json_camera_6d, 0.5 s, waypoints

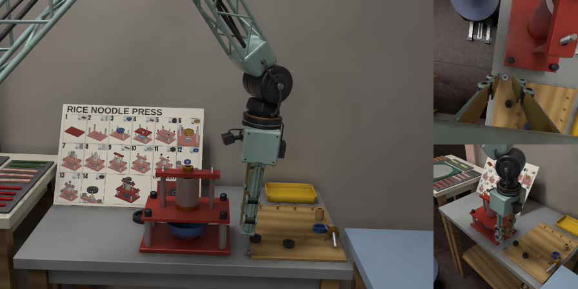R 74 183 1305, -11 95 29, 0 -29 96, 40. Camera 1406, 3 -95 -30
{"arm": {"position": [0.074, 0.183, 1.305], "rotation": [-0.994, -0.106, -0.035, -0.003, -0.291, 0.957], "gripper": 0.040}}

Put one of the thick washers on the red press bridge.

{"arm": {"position": [0.068, 0.238, 1.320], "rotation": [-0.995, -0.103, -0.016, 0.015, -0.292, 0.956], "gripper": 0.040}}
